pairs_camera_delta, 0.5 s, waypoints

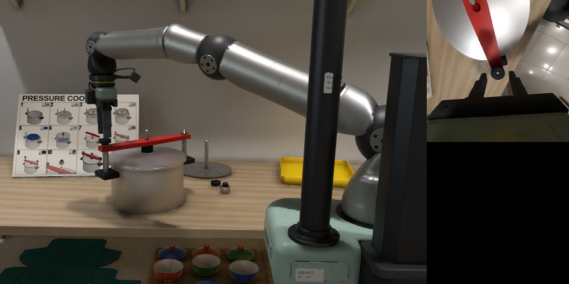R -292 -29 1257, -2 97 23, 45 22 -87, 46. Base. Camera 498, 2 -97 -23

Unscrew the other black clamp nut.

position x=+0 y=+21 z=+5 rotation rx=+0.0 ry=-0.1 rz=+0.0 | base forward=+0 left=+0 turn_left=+0.0
